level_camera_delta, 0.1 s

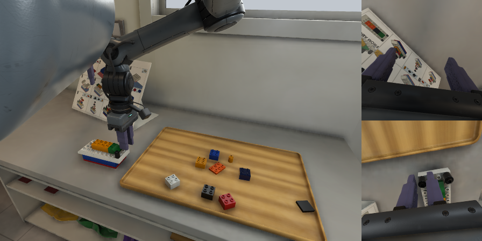R -171 383 544, 0 100 0, -31 0 -95, 21. L -393 242 752, 0 100 0, -99 0 -11, 94. Base. Camera 451, 1 47 88, 100 -2 0

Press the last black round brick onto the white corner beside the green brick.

R500500500500500500508 L500500500 B500500500
